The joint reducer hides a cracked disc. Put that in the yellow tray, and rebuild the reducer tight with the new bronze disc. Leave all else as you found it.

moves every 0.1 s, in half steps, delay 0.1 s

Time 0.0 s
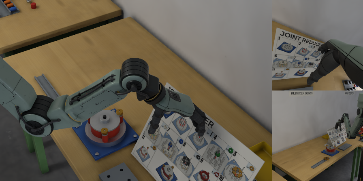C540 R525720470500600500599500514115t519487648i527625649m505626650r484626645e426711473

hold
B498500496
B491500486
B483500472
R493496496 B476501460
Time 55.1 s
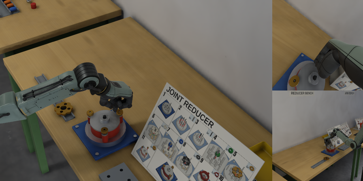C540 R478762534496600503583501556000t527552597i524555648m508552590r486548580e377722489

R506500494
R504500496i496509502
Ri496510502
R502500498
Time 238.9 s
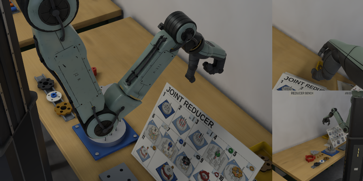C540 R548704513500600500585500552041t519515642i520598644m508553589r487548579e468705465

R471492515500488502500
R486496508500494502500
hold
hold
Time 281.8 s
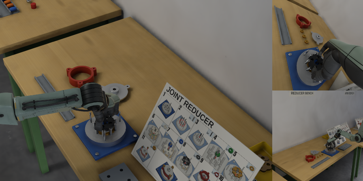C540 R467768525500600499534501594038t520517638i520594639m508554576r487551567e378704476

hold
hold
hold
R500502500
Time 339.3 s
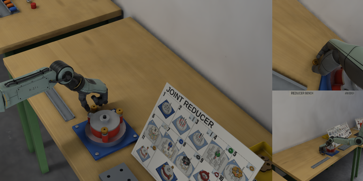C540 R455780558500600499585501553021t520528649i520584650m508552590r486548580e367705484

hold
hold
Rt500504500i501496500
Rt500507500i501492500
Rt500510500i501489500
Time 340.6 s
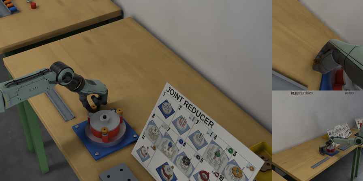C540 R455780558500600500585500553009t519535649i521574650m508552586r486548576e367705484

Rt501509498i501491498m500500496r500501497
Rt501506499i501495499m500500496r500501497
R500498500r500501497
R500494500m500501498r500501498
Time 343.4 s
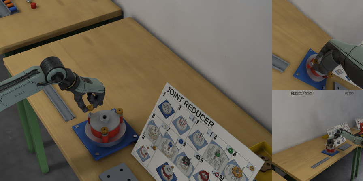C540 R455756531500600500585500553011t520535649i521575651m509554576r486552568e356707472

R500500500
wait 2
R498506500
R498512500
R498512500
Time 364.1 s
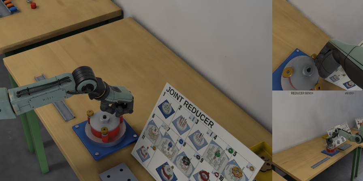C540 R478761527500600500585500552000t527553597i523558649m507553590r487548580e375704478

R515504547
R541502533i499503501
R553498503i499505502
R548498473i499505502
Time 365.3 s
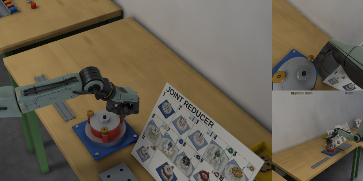C540 R485762526500600499585501553000t527553597i523559649m507553590r487548580e380703479

R485498501
R462500503
R455502514
R467500533
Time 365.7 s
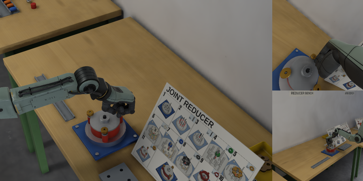C540 R480762526500600499585500553000t527553597i523558649m507553590r487548580e376704479

R491500545
R522500545
R543500527i499503501
R554498499
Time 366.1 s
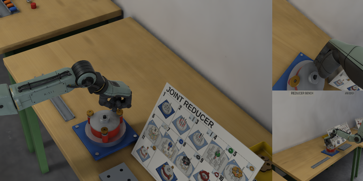C540 R479762535499600499585501553000t527552597i524552647m507553590r487548580e376704481

R545498468i499507503
R520500443i499505501
R489500446i500501500
R461498466
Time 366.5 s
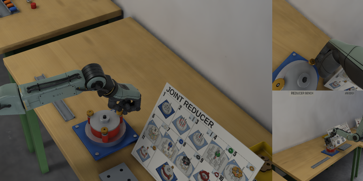C540 R486762528500600499585501553000t527553597i523559649m507553590r487548580e382702481

R453500499i500501501
R458502527i500501500
R482502541i500499500
R509502546
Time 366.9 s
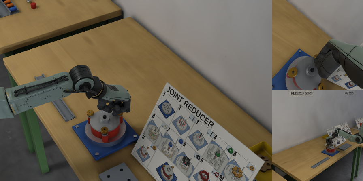C540 R477762528500600500585500553000t527553597i523557649m507553590r487548580e373705478

R533500535
R550498514
R551496486i498508503
R540496454i498510504
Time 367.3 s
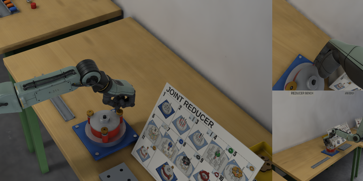C540 R482762536499600500585501553000t527553597i524552647m507553590r487548580e380703482

R519502439
R504500451
R489498462i500499500
R475500459i500499500
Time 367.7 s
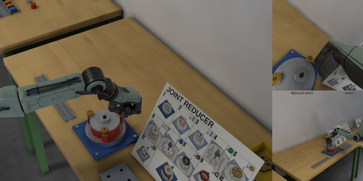C540 R486762525500600500585500553000t527553597i523559649m507553590r487548580e382702480

R468498445i500499500
R463498431i500499500
R461498424
R461498431
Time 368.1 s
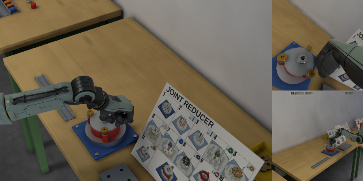C540 R479761512500600500585500553000t527553597i523558649m507553590r487548580e372705475

R460498447
R450500467
R449502491
R456502520
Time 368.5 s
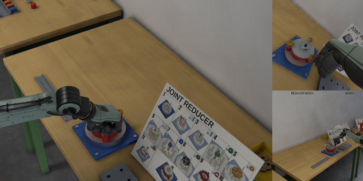C540 R468761502500600500585500553000t527553597i523557649m507553590r487548580e361707471

R477500542
R506500551
R534500537
R555500511i499504501
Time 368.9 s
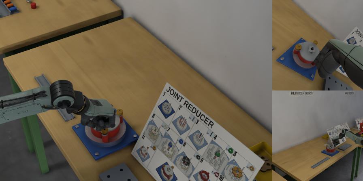C540 R465761510500600499585501553000t527552597i524554648m507553590r487548580e357707471

R552500480
R532498446i499504501
R495502439i499503501
R461500459i500501500
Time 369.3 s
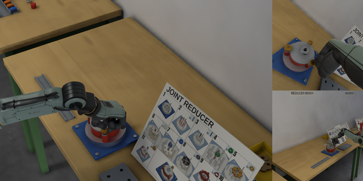C540 R473761505500600499585501553000t527553597i523558649m507553590r487548580e365706472

R450498494
R458500529i500499500
R485502546i500501500
R516502545i500501500
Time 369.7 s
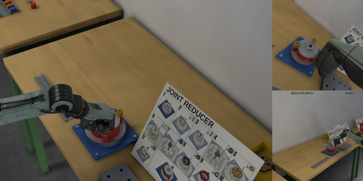C540 R464761505500600499585500553000t527553597i523557649m507553590r487548580e356707471

R538500528i500501500
R551498502i499504502
R548496473
R532494444i498512505
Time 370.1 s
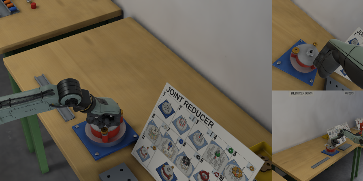C540 R468762511498600500585501553000t527553597i525546644m507553590r487548580e363707473

R514494429
R496496427497502495500i497513505
R488500443i497511504
R491504471i497507502
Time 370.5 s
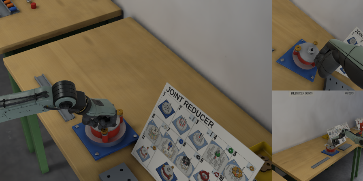C540 R464761509499600501585500553000t527553597i525560650m507553590r487548580e359707472

R508502502i497508502
R526500537i498506502
R541500543498500500500i497508502
R553500521i496513505
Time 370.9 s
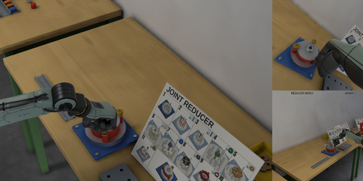C540 R466762508499600500585501552000t527553596i525546644m507553590r487548580e358707471

R551498484
R533500440i496517505
R492504434i497507501
R455498464i498504500
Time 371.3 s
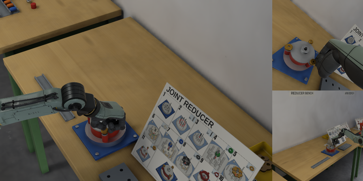C540 R473762504499600500585501552000t527553597i522563650m507553590r487548580e364706472

R446496509i500498499
R463500542i501496499
R495502552i500499500
R531502541i500499500
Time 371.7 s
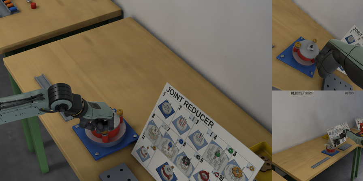C540 R463762507500600499585500552000t527553597i523557649m507553590r487548580e356707471

R550500516i500502501
R553498486i499505502
R539496460
R512500437i499502500
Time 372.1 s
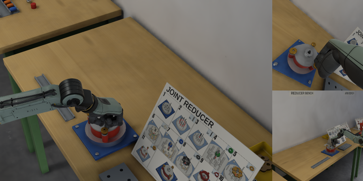C540 R472761510500600500585500552000t527553597i523560650m507553590r487548580e364707473

R493502445
R490500473i500498499
R496498499i500498500
R501500506
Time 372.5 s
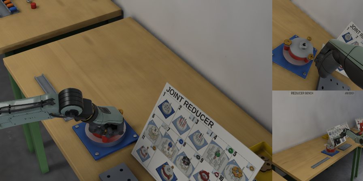C540 R471762500500600500585500552000t527553597i523560649m507553590r487548580e363707471

hold
hold
hold
R500500498
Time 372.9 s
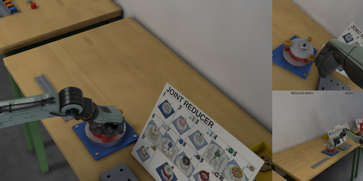C540 R472762501500600500585501552000t527553597i523558649m507553590r487548580e363707472

hold
hold
R477500503
R454498509
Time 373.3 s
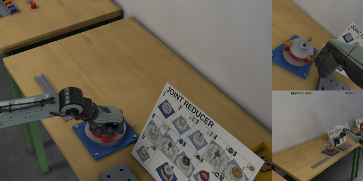C540 R471762501500600500585500552000t527553597i523558649m507553590r487548580e363707472

R460498529
R480498549500498500500
R513500548i500502501
R543502535
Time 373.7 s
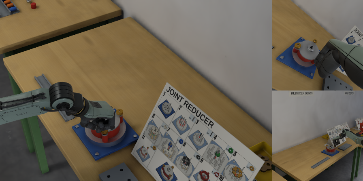C540 R464761508500600499585500553000t527553597i524553647m507553590r487548580e357707471

R554500505
R550500473i499507502
R521500448i499504501
R489498446
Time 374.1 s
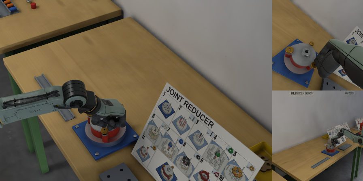C540 R474762508499600499585501553000t527553597i523558649m507553590r487548580e366706473

R462498470i499503501
R451500500i499501500
R462502528i500499500
R482502549
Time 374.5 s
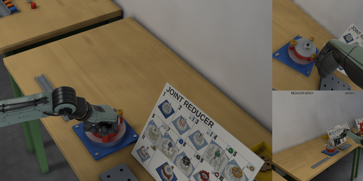C540 R466761502500600500585500552000t527553597i523557649m507553590r487548580e359707471

R515502547
R541502535
R552498505i498509503
R552498474i498511504
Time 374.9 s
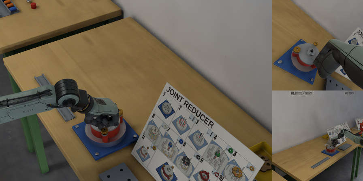C540 R468762512499600500585501553000t527552597i525550646m507553590r487548580e361707472

R532498446i498511504
R494502441
R463498466i500499500
R449498500i500497499
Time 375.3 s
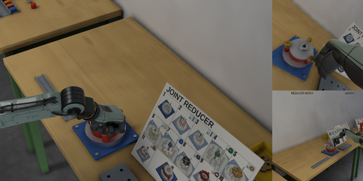C540 R471762501499600500585500553000t527553597i523561650m507553590r487548580e364707472

R461500532
R484502550
R517502547i500499500
R543502533
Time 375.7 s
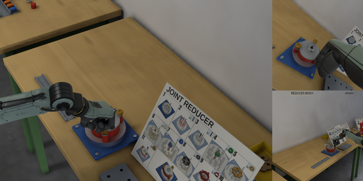C540 R464762508500600499585501553000t527553597i524553647m507553590r487548580e357707471

R552498505i499505502
R550496473
R532496446i499508503
R497502437i499503501
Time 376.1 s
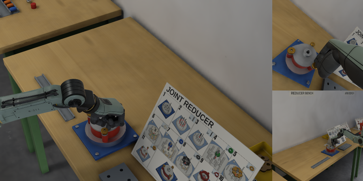C540 R473762509500600499585501553000t527553597i523559649m507553590r487548580e365706473

R464500462i500501500
R449498498i500499500
R459500531
R484502550
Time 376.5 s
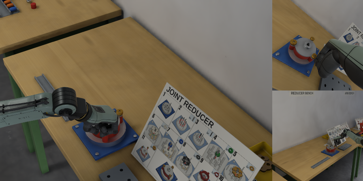C540 R465762502500600500585500552000t527553597i523558649m507553590r487548580e358707471

R518502546i500502501
R544500531i500502501
R555498503i499508503
R552498474
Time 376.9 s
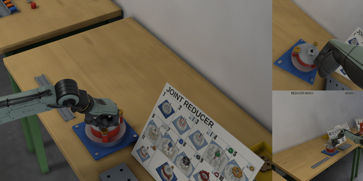C540 R468762511499600500585501553000t527552597i524552647m507553590r487548580e361707472

R528500447i498505502
R496500441
R488498464i500499500
Ri500499500
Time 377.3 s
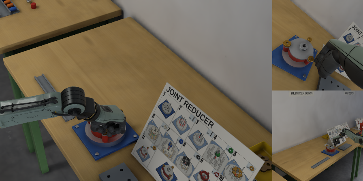C540 R472762501500600500585500553000t527553597i523559649m507553590r487548580e364707472

Ri500499500
Ri500499500
Ri500499500
hold
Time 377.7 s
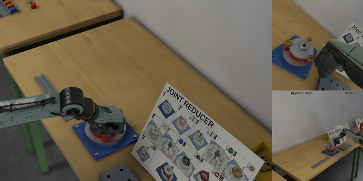C540 R472762502500600499585501553000t527553597i523558649m507553590r487548580e364707472

R484498500
R458500502
R455502516
R471500536i500499500
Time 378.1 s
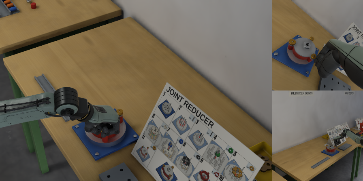C540 R466762502500600499585501553000t527553597i523557649m507553590r487548580e360707471

R485498544
R493494535i500502501
R497484520
R498474508i500501500
